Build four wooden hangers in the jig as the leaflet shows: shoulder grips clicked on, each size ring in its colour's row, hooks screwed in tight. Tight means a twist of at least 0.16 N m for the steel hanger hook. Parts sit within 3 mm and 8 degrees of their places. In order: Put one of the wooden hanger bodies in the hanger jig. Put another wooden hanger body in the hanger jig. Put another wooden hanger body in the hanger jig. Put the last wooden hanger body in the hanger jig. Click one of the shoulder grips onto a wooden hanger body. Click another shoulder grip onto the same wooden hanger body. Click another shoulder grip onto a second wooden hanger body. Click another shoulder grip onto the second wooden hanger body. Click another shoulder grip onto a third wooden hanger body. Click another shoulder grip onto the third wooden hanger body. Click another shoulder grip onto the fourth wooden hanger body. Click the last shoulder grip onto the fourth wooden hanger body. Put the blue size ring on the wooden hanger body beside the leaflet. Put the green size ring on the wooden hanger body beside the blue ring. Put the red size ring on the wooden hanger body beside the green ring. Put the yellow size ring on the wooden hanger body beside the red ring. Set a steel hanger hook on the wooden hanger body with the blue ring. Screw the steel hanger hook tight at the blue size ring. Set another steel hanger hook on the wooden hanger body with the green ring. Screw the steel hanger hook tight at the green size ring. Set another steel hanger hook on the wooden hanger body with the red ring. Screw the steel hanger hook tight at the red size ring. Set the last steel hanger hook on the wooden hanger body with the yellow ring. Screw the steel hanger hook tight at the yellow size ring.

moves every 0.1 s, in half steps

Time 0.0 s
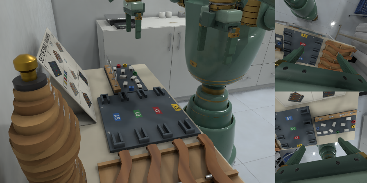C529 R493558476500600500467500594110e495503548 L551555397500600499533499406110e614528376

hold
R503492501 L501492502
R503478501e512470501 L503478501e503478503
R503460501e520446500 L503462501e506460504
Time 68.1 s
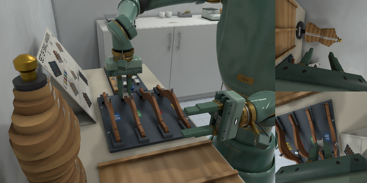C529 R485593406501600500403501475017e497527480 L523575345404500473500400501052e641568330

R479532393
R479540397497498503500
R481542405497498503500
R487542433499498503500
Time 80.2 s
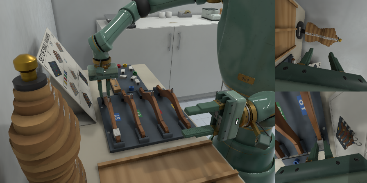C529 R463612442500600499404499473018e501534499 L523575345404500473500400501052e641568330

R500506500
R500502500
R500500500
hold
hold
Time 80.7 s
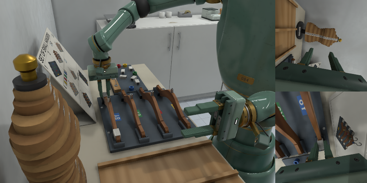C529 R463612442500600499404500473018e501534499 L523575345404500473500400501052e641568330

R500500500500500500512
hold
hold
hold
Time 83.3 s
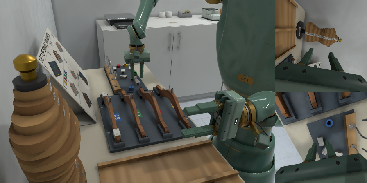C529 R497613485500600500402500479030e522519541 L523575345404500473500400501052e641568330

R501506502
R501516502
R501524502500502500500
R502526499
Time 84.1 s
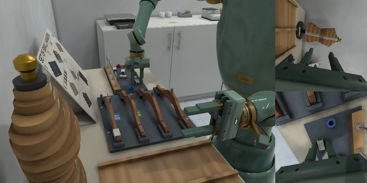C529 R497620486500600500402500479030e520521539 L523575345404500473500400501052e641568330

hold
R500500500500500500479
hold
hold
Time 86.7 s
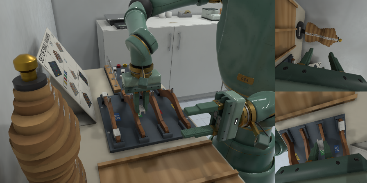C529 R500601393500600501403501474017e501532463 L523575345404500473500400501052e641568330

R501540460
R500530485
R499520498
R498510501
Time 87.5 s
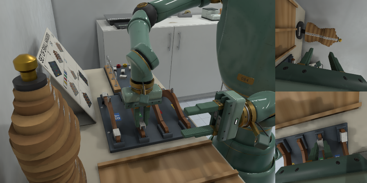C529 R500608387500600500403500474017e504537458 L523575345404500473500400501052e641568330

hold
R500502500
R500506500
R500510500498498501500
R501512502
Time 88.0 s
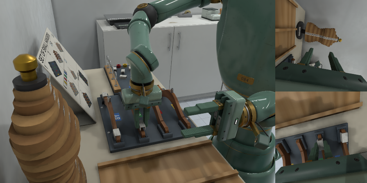C529 R499609387500600500404500473017e504538458 L523575345404500473500400501052e641568330

R501514502
R500518500
R500520500
R501520502
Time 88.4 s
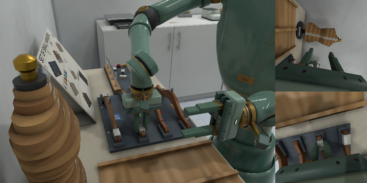C529 R499613387500600499404499473017e505540457 L523575345404500473500400501052e641568330

R501520502
R501524502
hold
hold
R501518502
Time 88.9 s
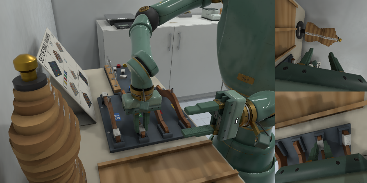C529 R499613387499600499404499473018e506540457 L523575346404500473500400501052e641568330

R501512502
R501506502
R501502502
R501500502
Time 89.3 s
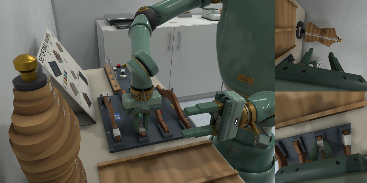C529 R499613387500600499404499473018e505540457 L523575345404500473500400501052e641568330

hold
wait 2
R501500502500500500512
hold
hold
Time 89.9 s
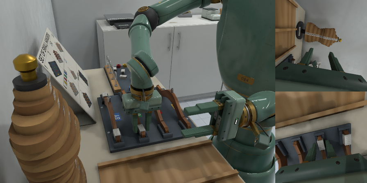C529 R499614388499600499404499473030e505540458 L523575345404500473500400501052e641568330

hold
R500496500
R501484502
R500468509500502500500
R497450532500506500500
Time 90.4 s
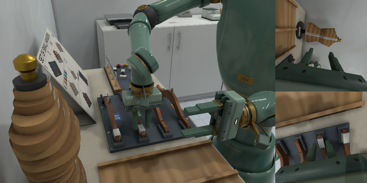C529 R499610388499600499404499474030e504538459 L523575345404500473500400501052e641568330

R494438558502512499500
R494438582502518499500
R494442597500520500500
R494456606502522499500
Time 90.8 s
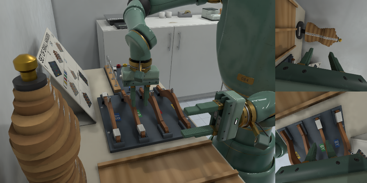C529 R498597405499600499401499485030e498530476 L523575345404500473500400501052e641568330

R494474611501522497500
R492494612501522497500
R493506613502522499500
R493516618502522499500
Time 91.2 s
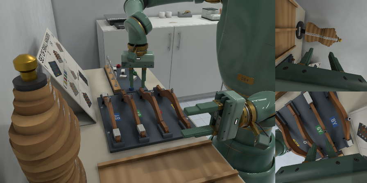C529 R497594429499600499400499502030e499526501 L523575345404500473500400501052e641568330

R494520615501522497500
R494522615501524497500
R493522613502522499500
R493522613502522499500
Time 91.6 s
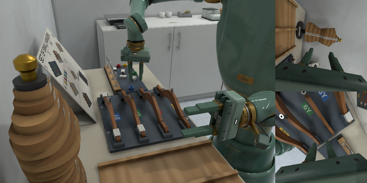C529 R495599454500600499402500519030e508524523 L523575345404500473500400501052e641568330

R493520613502522499500
R493520613500522500500
R493522613500522500500
R493522609502520499500
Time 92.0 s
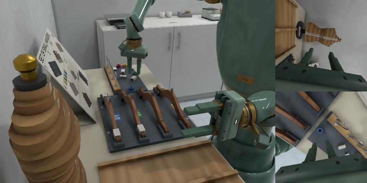C529 R494603477500600499406500534030e521518539 L523575345404500473500400501052e641568330

R493522600502520499500
R496524572500514500500
R499526540500508500500
R499524516
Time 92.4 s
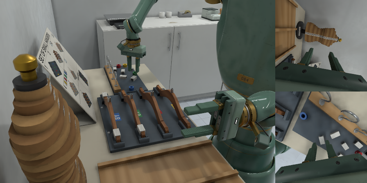C529 R493609495500600500411500545030e527515545 L523575345404500473500400501052e641568330

R500516504
R500508500
hold
hold
hold
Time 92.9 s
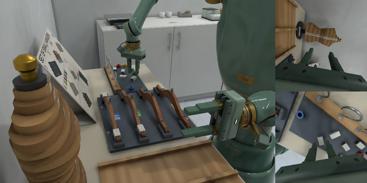C529 R492612496500600500411500546030e527515545 L523575345404500473500400501052e641568330

hold
R502508499
R502516499499500503500
R501522497
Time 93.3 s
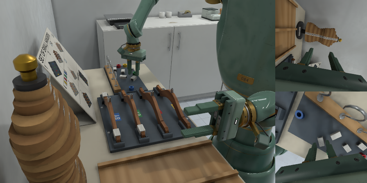C529 R492614496499600500411499546030e526516544 L523575345404500473500400501052e641568330

R502526499
R500522500
R500516500
R500508500
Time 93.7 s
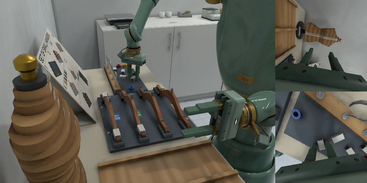C529 R492619496499600500411499546030e524518542 L523575345404500473500400501052e641568330

hold
hold
R501500502500500500479
hold
hold
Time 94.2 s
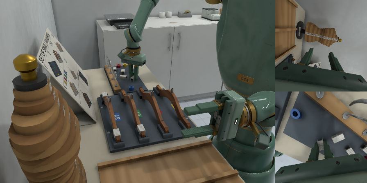C529 R492619496499600500411499546017e524518542 L523575345404500473500400501052e641568330

hold
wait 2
R501484497
R498470492500498500500
R495464469500486500500
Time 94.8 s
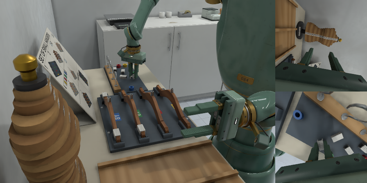C529 R492616495499600499411499545017e525517543 L523575345404500473500400501052e641568330

R489464439500472500500
R483468411500462500500
R480472395502454499500e445522444
R477474387500450500500e441524430
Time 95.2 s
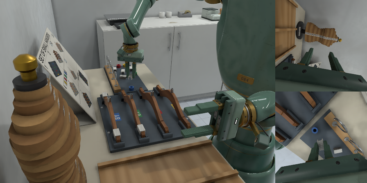C529 R489609477500600500402500519017e517521535 L523575345404500473500400501052e641568330

R476474386500450500500e443518425
R481478388500452500500e447518419
R480480399499456503500
R486496427498468501500
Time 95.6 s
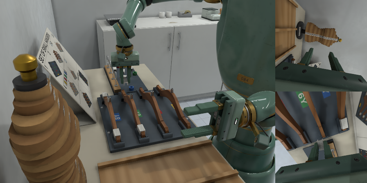C529 R484604456500600500401500486017e506525518 L523575345404500473500400501052e641568330

R494510459500482500500
R499516483500492500500
R498516496
R500510500498500501500
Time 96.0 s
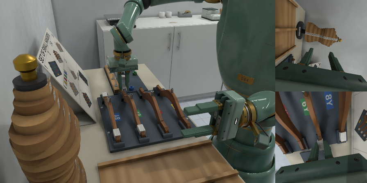C529 R483607447500600500404500474017e503527512 L523575345404500473500400501052e641568330

hold
hold
hold
hold
R500502500
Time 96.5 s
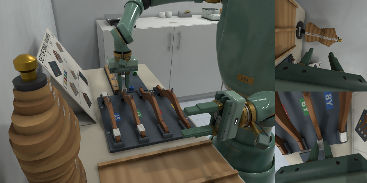C529 R483607447500600499404499474017e503527512 L523575345404500473500400501052e641568330

R500506500
R502510499
R502512499500498500500
R500516500
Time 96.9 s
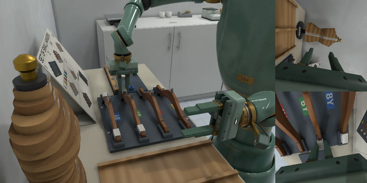C529 R483610447500600499404500473018e503528512 L523575345404500473500400501052e641568330

R501518502
R501518502
R500520500
R500518500
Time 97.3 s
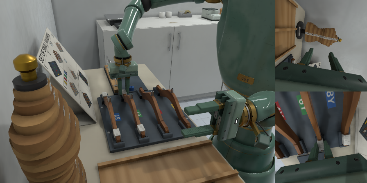C529 R483613447500600499404499473018e503530511 L523575345404500473500400501052e641568330

R501522502
hold
hold
R501516502
R501510502
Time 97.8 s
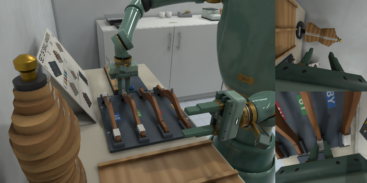C529 R483613447499600499404499473018e503530511 L523575345404500473500400501052e641568330

R501504502
R500500500
R500498500
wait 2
R500498500500500500512
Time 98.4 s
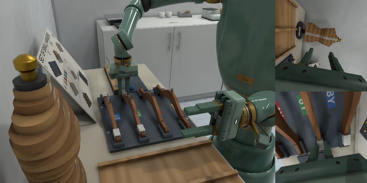C529 R483613447500600499404500473018e503530511 L523575345404500473500400501052e641568330

hold
hold
hold
R501492502
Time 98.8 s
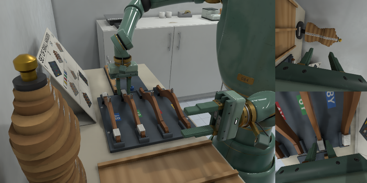C529 R483613447500600499404500473030e503530511 L523575345404500473500400501052e641568330

R502476504
R500456520500488500500
R497438546500472500500
R494432569501460502500
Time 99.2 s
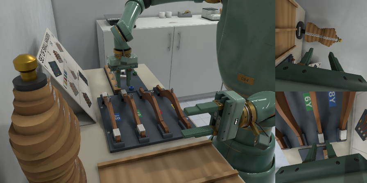C529 R482604452499600499407499463030e505526517 L523575345404500473500400501052e641568330

R494442588503450501500
R492460603502444499500
R493482613501442497500
R494498615502444499500
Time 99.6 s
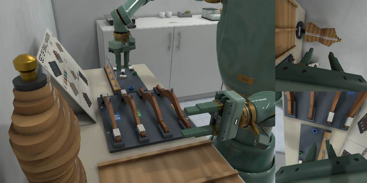C529 R481595470499600499426499433030e516519534 L523575345404500473500400501052e641568330

R493506613502444499500
R494524602500444500500
R496552581500446500500
R497564556500456500500
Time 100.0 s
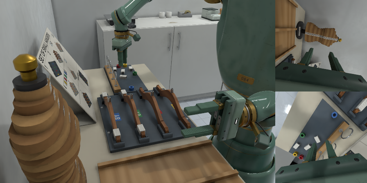C529 R480601496500600499465499406030e525515543 L523575345404500473500400501052e641568330

R497558532500472500500
R500544513501486502500
R502528504501494502500
R501512502
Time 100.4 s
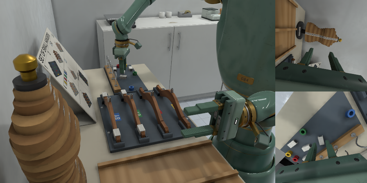C529 R479611500499600500478499402030e524517542 L523575345404500473500400501052e641568330

R501504502
hold
hold
hold
R500500500
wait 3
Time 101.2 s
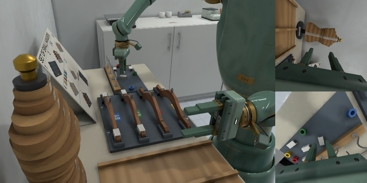C529 R479612500499600500478499402030e524517542 L523575345404500473500400501052e641568330

R502506499
R499514498500502500500
R499522498
R500526500
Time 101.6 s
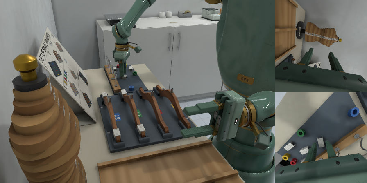C529 R479615500499600500477500403030e522519541 L523575345404500473500400501052e641568330

R500522500
R502516499
hold
hold
